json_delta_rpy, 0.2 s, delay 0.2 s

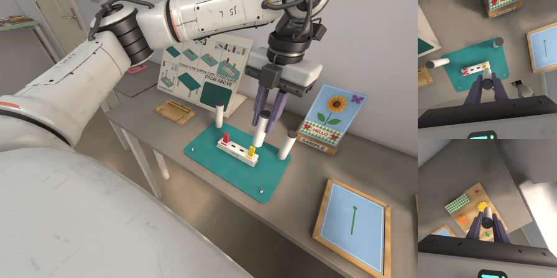R 546 -483 152, 0 0 -100, -64 -77 0, 27. L 479 129 174, 0 0 -100, -17 -99 0, 27. Base. Camera 133 47 466, 55 41 -73, 59 -81 0

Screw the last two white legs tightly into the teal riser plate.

{"right": {"grip": 0.17}, "left": {"grip": 0.17}, "base": {"forward": -9.5, "left": 0.0, "turn_left": 0.0}}
